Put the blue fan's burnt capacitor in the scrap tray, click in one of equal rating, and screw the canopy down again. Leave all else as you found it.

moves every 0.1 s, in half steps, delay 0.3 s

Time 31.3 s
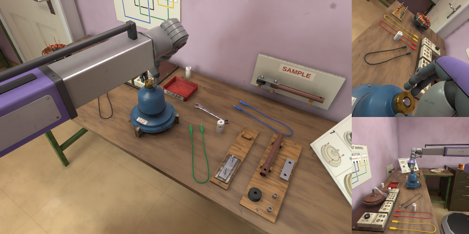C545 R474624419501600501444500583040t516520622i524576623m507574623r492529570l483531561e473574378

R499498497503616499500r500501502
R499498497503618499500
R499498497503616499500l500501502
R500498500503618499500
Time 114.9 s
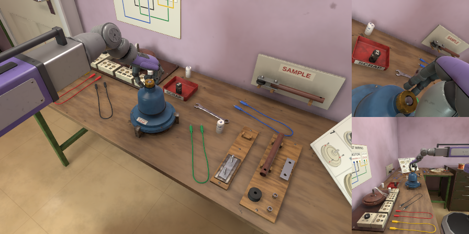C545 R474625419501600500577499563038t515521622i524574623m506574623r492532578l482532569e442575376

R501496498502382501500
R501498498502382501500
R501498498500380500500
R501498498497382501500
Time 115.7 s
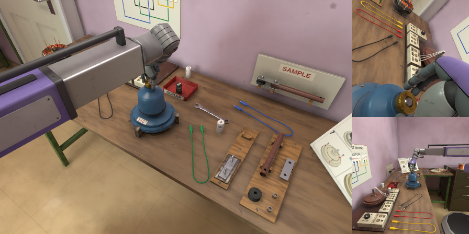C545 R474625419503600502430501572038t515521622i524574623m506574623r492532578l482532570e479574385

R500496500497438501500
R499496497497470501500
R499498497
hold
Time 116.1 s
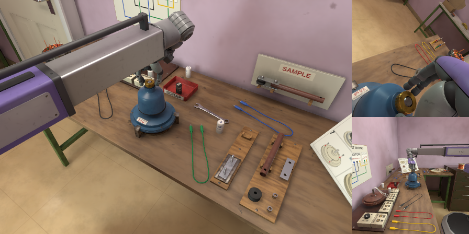C545 R474625419502600503400502509038t515521622i524574623m506574623r492532578l482532570e485574401

hold
Rt500504500i500491500m500496500
Rt500506500m500494500
Rm500494500
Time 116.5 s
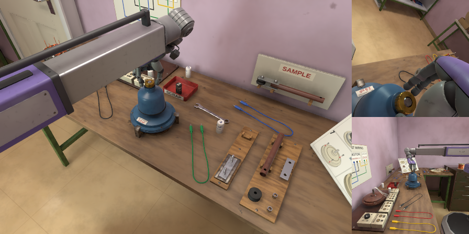C545 R474625419502600502400502502038t515521622i524574623m506574623r492532578l482532570e485574402

Rt500502500m500494500
Rt501510497i499491498m500496498r500499498l500500499
Rt502519493i498487497m499492496r500499496l501499497
Rt503523492i498486497m499491496l502499496
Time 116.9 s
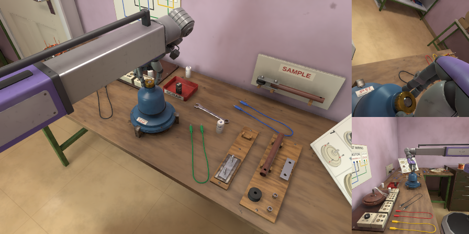C545 R474624419502600502400502502029t515524623i524567624m506568624r492532578l482532570e485574402

Ri497485497m500491497r500499496l502499496
R501496498502520501500m500491497r500499496l502500496
R499496497502552501500r500499496l501499496
R501498498502584501500t503523492m500490496r500499496l501499496
R501498498502604501500t503525491i498485496r500499496l500499496
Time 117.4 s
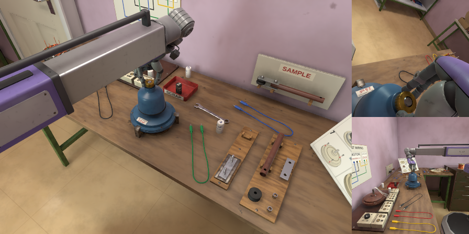C545 R474625419502600502400502503026t515526622i524566623m506567622r492531575l483531566e485574401

R501498498504614502500t504528490i497483496m500489496r500499496
R501498498504618502500t504530488i497481495m499487495r500499496
R502498496504616502500r500499496l500501498
R502498496504616502500i497482495r500500496
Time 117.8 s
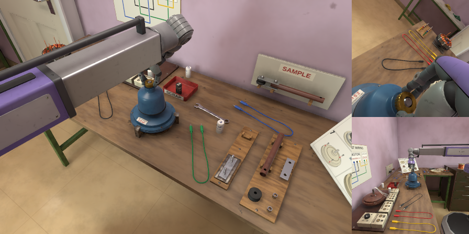C545 R474625419502600501420501560025t514526622i525565623m507567622r492529570l484530560e479574384

R502498496504616500500t505529488r500500496
R502498496503618499500t505527489i496483495m500488495l501501499
R499498497503618499500t505525491i496483496m500489496r500500497
R499498497503616499500t505524491
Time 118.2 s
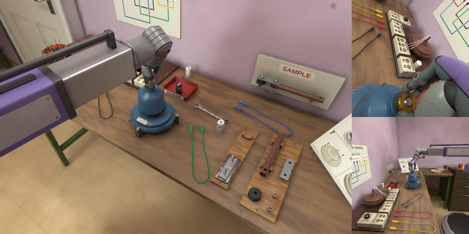C545 R474625419501600501491499600025t513526622i525565623m506567623r492529566l483531558e461575372

R499498497503616499500t505525490i497481495m499488495
R501498498502616501500t505524491i497482495
R502498496502618501500
R502498496500618500500
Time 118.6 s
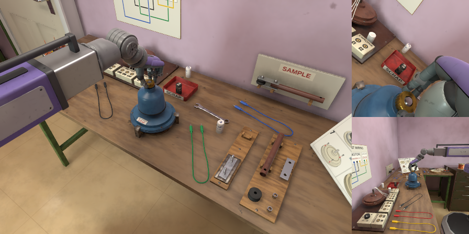C545 R474625419501600501567498574025t514527622i524566623m506567623r492529565l484531556e442575376

R499498497500620500500t504528489i497480495m500488495l500500501
R499498497500618500500t503529488
R499498497499618502500m500487495
R499498497499618502500
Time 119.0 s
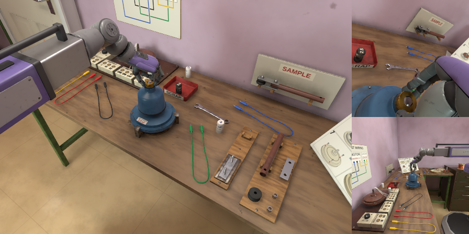C545 R474625419500600503600500500025t515526622i524566623m505567622r492529564l483531556e435575394

R499498497498610504500
R499496497498600504500t505527489i497482495m500489496
R499496497498572504500t505526490i497483495
R499496497497536501500t505524491i497484496m500490497
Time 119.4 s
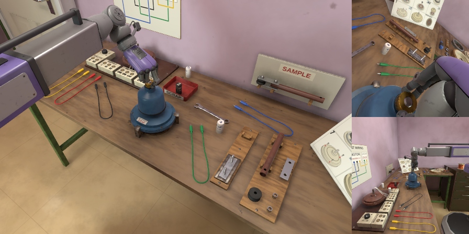C545 R475625419502600504567501426025t514526622i525565623m505566622r492529564l483531557e443574415

Rt506523492i497485496m500491497
R499496497499502502500t505516495i497488497m501494498
Rt504516495
Rt503516495
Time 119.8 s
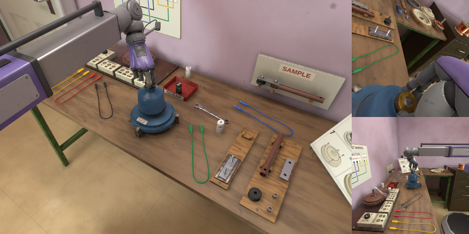C545 R475625419503600502531501405025t514526622i525565623m506567622r492529564l483531557e450574421

Rt502513496i498490498m500495498
R499498497500496500500t501505499i499497499m500498499r500500499
R499498497500490500500t500499500i501500500m499500500r500500499
R499496497500484500500i500501500m500501500r499500500
R501496498500476500500m500501500r499500500
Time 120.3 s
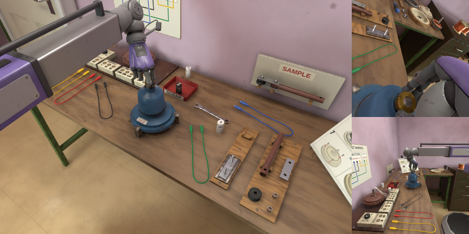C545 R474625419502600502531501405026t515525622i524566623m507567622r492529564l483531557e450574421

R501498498501456498500t500499500i500501500m500501500r500500499
R499498497501434498500t500497500i500503500m500503500r500500499
R499498497499412497500t500494500i500508500m500507500r500500503l500500504
R501498498499394497500t500496500i499507499r500501507
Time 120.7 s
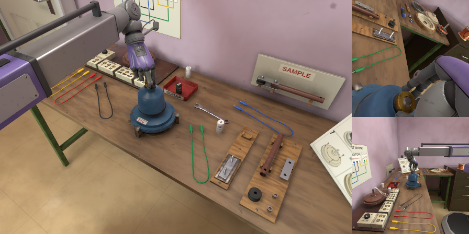C545 R475625419501600502544501410030t515524622i525568623m506569623r492529565l483531557e446574418

R500498496499384497500t500499500i499504499m500503500r500501505l500500509
R500498496499382497500i499500500r500500503l500499507
R500498496500382496500r499502507l499501509
R499498497502382496500t500501500m500499500
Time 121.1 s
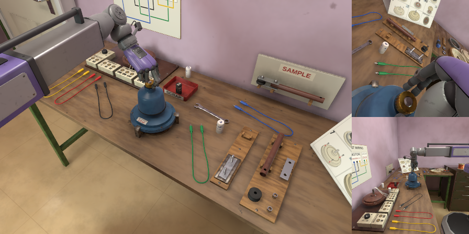C545 R474625419501600502590500456041t515519622i524575623m506575623r492529569l483531560e436575402

R500498496501384498500l500502504
R502496496501384498500r500501502l501501502
R502496496501384498500
R503496499501384498500
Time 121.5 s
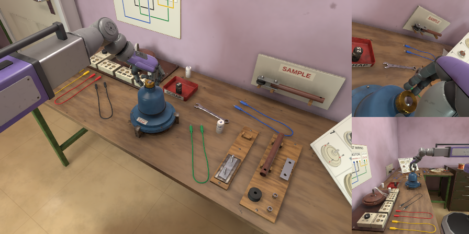C545 R474625419501600501593499538039t515520622i524574623m506574623r491531577l481531569e438575381

R503498499501384498500
R503498499502384501500
R501496498502382501500
R501496498500382500500
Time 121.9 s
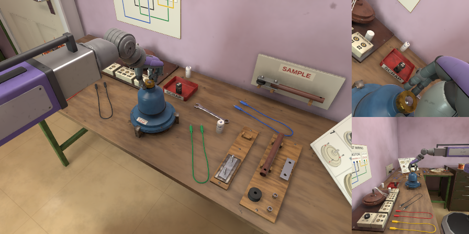C545 R474625419502600500535499594039t515521622i524574623m506574623r492532578l482532570e454575372

R501498498498382499500
R501498498497382501500
R501496498497382501500
R501496498497386501500
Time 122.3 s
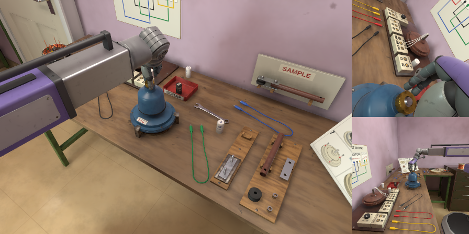C545 R474625419503600502454500589039t515521622i524574623m506574623r492532578l482532570e473574379

R501496498496400500500
R501498498496418500500
R499496497497450501500
hold
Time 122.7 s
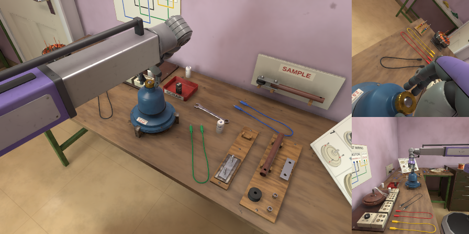C545 R474625419503600503404502528039t515521622i524574623m506574623r492532578l482532570e484574397

hold
hold
hold
Rt500503500i500493500m500497500
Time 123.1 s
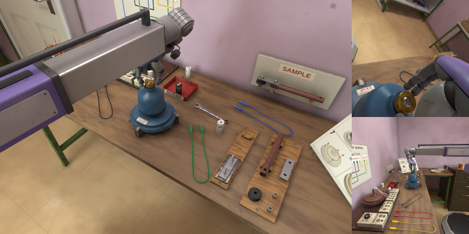C545 R474625419502600502400502498039t515521622i524574623m506574623r492532578l482532570e484574403

Rt500505500i500491500m500495500
hold
Rt500504500m500495500
Rt500499500m500495500
Rt500506499i499493499m500498500
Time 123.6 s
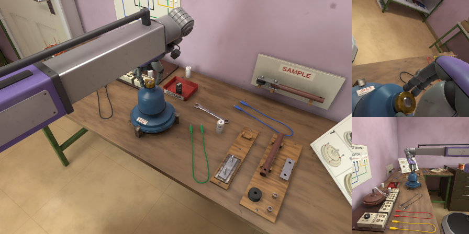C545 R474625419502600502400502499031t515523622i524568624m506571623r492532578l482532570e485574403

Rt501518494i498487497m500494497r500499496l501500498
Rt502527490i498483496m500489495l501499496
R501500498500518500500r500499496l502499496
R501498498502554501500t502526491i498483496m499489496r500499496l502499496
R501498498502586501500r500499496l502500496
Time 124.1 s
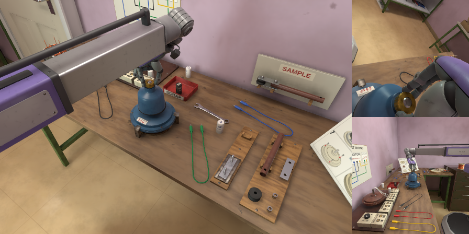C545 R474625419502600502400502499026t516525622i524566623m506567622r492531576l482532568e485574403

R501498498502606501500t503521493i497485497m499491497r500499496l501499496
R501500498504614502500t505524491i497485496m500490496r500499496l501499496
R501500498504618502500t506527490i496483496m500489496r500499496l500499496
R501498498504616502500t507530488i496481495m500487495r500499496
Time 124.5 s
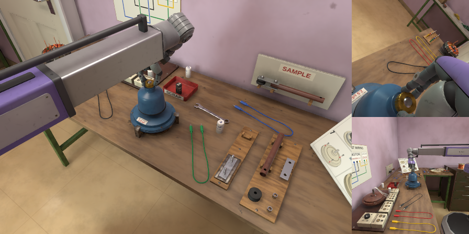C545 R474625419502600501413501550025t513526622i525565623m505567622r492530572l484531563e482574390

R501500498504616502500r500499496
R502500496504616502500r500499496l500501499
R500500496502618501500r500500496
R500500496503616499500
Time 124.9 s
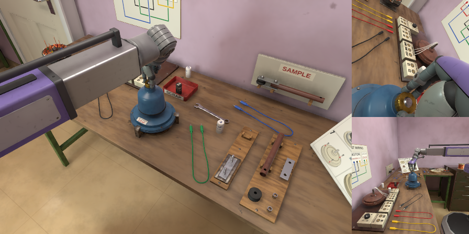C545 R474625419501600501478499598025t514526622i525565623m506566622r492529568l483530559e466575374

R499500497503616499500
R499500497502616501500t507527489i496482495m500488495r500500497l501501499
R500500496500616500500
R500500496500618500500t507526490m500489496
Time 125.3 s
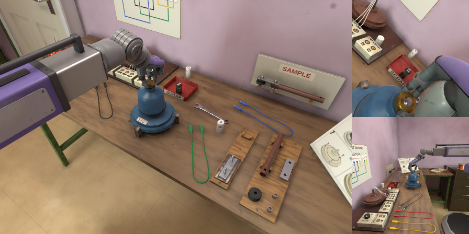C545 R474625419500600502558498581025t514526622i525565623m506567622r492529565l483531557e446575373

R499498497500618500500
R499498497500618500500t506528489i497481495m500488496l500500501
R499500497500618500500
R499500497499618502500
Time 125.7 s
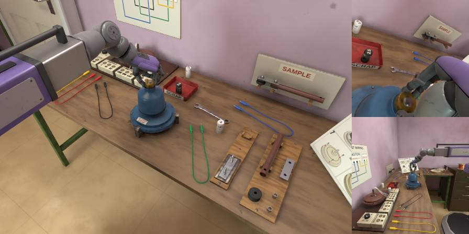C545 R475625419500600503599499512025t515526622i524565623m506566622r492529564l483531556e435575388

R499498497498618504500
R498498499498614504500t505527490i496482495m500490496
R498500499498604504500t505525490i496483495
R498498499498576504500t505524492i496483496m500491497
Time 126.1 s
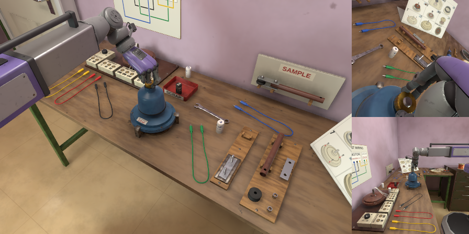C545 R475625419502600504576501435025t515526622i525565623m506566622r492529564l483531556e439575409

R500498500497538503500t505524491
Rt506528489i497480495m500489496
hold
R499498497499500502500i497481495
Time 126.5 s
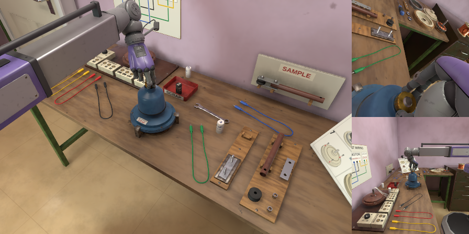C545 R474625419503600503531502405025t515526622i524565623m506567622r492528564l483531556e449574420

Rt504521493i497486497m500492497
R500498500499496502500t501507498i498496499m500498499r500500499
R500498500500490500500t499500500i500501500m500501500r500500499l500500499
R498498499500484500500t500499500i500501500m500501500r499500500l500500499
R499498497500474500500m500501500r499500500l500500501
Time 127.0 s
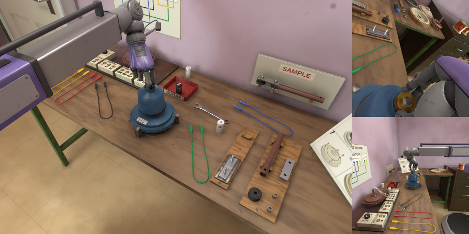C545 R474625419502600502531501405026t515525622i525565623m506567622r492528564l483531556e450574421

R501500498498446499500t500499500i499500500m500501500r500500501l500500501
R501500498499418497500t500497500i499502500m500503500r501500500
R499498497499396497500t499494499i499508499m500507500r500500503l500500502
R499496497499388497500t500496500i499509499m500507500r500499505l500500508
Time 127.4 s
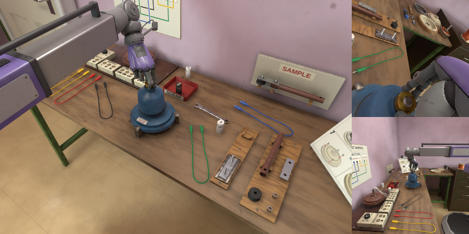C545 R475625419501600502551501414030t516523622i525568624m506569622r492528564l482531556e445575417

R499496497499384497500t500499500i499505499m500504500r499502509l500500510
R500498496499382497500m500500501l500499508
R500498496499382497500t500502500i500499499m500498500r499501504l500501506
R500498496500382496500r500501503l500501505
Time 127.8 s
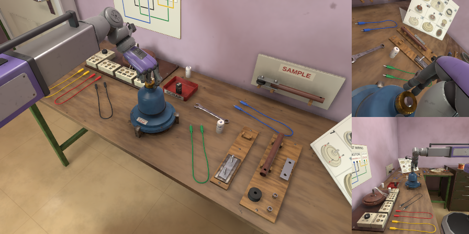C545 R474625419501600502597500474042t515519622i524576624m506576623r492528570l482531562e435575399

R500498496502384496500r500501503l500502504
R502498496501384498500
R502496496501384498500r500501502l500501502
R503496497501382498500
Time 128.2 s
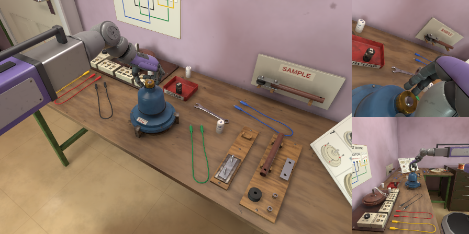C545 R474625419501600501584499554039t515521622i524575623m506574623r492530576l482532569e439575379

R501496498501382498500
R501496498500382500500
R501498498500382500500
R501498498500382500500
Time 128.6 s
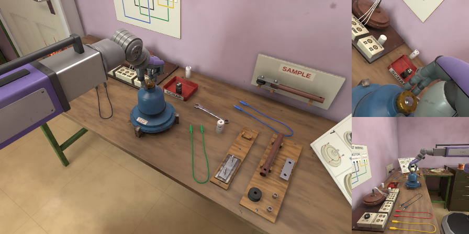C545 R474625419503600501517499599039t515521622i524575623m506574623r492531578l482532570e456575372

R501498498499382502500
R501496498497384501500
R501496498497388501500
R501498498497402501500
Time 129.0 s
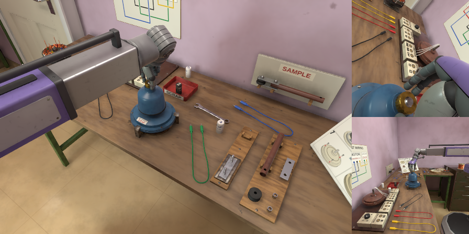C545 R474625419503600502439500579039t515521622i524575623m506574623r492532578l482532570e475575380

R501498498497438501500
R499496497497474501500
R499496497
hold
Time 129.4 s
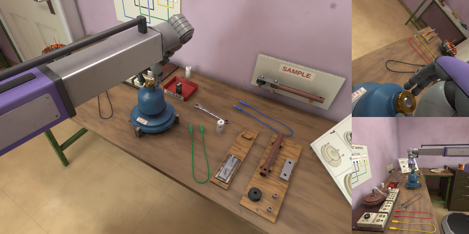C545 R474625419502600503403501525039t515521622i524575623m506574623r492532578l482532570e484574396

hold
Rt500503500i500497500m500497500
Rt500504500i500495500m500496500
Rt500504500m500496500
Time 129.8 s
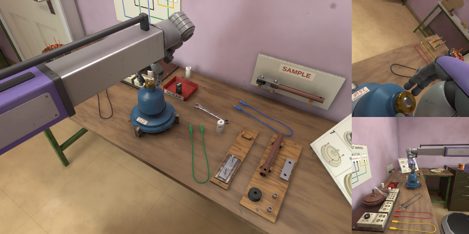C545 R474625419502600502403501523038t515521622i524575623m506574623r492532578l482532570e484574397

Rt500504500i500495500m500496500
Rt500499500i500495500m500496500
Rm500496500
Rt500506498i499498499m500498499r500500499
Rt501518495i499493498m500493497r500499496l501499497
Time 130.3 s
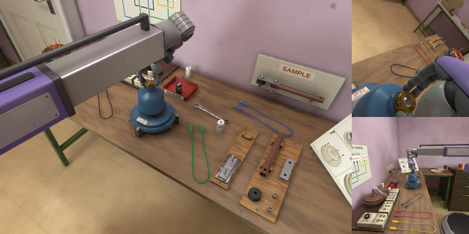C545 R474625419502600502403501523030t515524622i524569623m506569623r492532578l482532570e484574397

Rt503529490i498487497m500488495l502499496
Rt503529489i498485496m500487494r500499496
R499498497500514500500i498485496m500486494r500499496l502500496
R499498497502538501500i498484496r500499496l501499496
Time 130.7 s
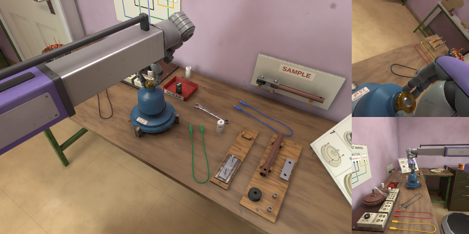C545 R474625419502600502403501523026t515526621i524567623m506567622r492531576l482532568e484574397

R499498497502566501500m499486495r500499496
R499498497502594501500r500499496l501499496
R499498497502608501500t504528489i497485496r500499496l501500496
R499498497504614502500
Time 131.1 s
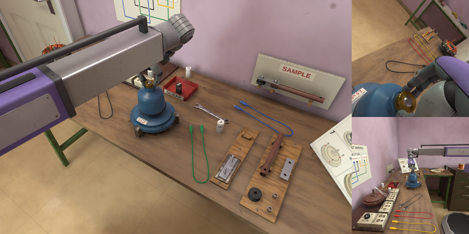C545 R474625419502600502412501547025t515526621i524566623m507567622r492530572l483531563e482575390

R499498497504616502500r500499496l500500498
R499498497504616502500r500499496l500500498
R501500498504616502500
R499500497503616499500
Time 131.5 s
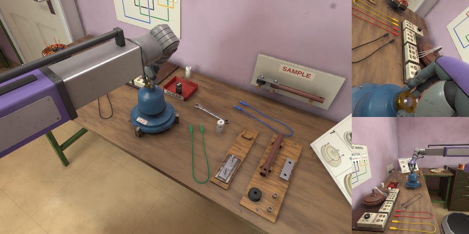C545 R474625419501600501472499596025t514527621i524567623m506567622r492529568l484530559e468575375

R499498497503616499500r500500497l500501499
R499498497503616499500
R501500498503616499500
R501500498502616501500
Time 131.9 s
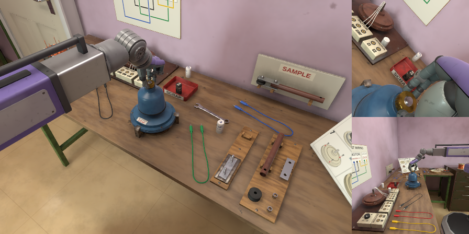C545 R474625419500600501551499586025t514527621i524567623m506567622r492528565l483530557e448575373

R501498498500616500500
R501498498500616500500
R501498498500616500500
R502498496500618500500
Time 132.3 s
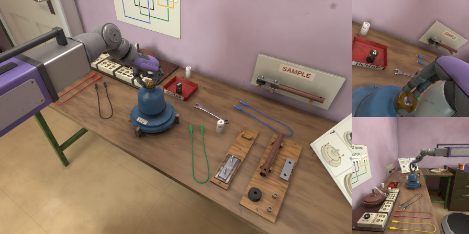C545 R474625419500600502598499521025t515527621i524567623m506567622r492528564l483531556e436575386

R501498498499618502500
R501498498499618502500
R500498496498606504500
R498498495498586504500t511527490m500484494r499501499l501500501
